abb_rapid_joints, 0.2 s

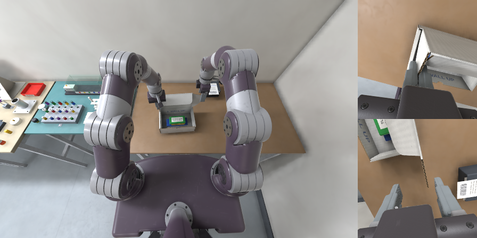R joints -3 39 17 77 0 47 -87, 532 -161 220, -1 0 -100, 100 0 -1, 60. L joints -11 40 13 93 0 34 19, 482 104 183, 0 0 -100, 13 -99 0, 6. Torso joints 777. Base. Camera 10 -3 856, 49 -2 -87, -3 -100 0
T_ROB_R: MoveAbsJ [-3.4,38.9,16.8,77.4,0.2,47.0,-86.6], vmax, fine, tool0;
T_ROB_R: g_MoveTo 59.9;
T_ROB_L: MoveAbsJ [-11.4,39.6,13.1,93.0,-0.1,34.4,18.7], vmax, fine, tool0;
T_ROB_L: g_MoveTo 6.1;
Set_torso [777.4];
Set_base [0.0,0.0,0.0];

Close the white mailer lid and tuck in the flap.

T_ROB_R: MoveAbsJ [-3.4,41.8,18.3,76.7,-0.1,43.3,-86.4], vmax, fine, tool0;
T_ROB_L: MoveAbsJ [-11.4,39.7,13.1,93.0,0.0,34.4,18.7], vmax, fine, tool0;
T_ROB_L: g_MoveTo 0.5;
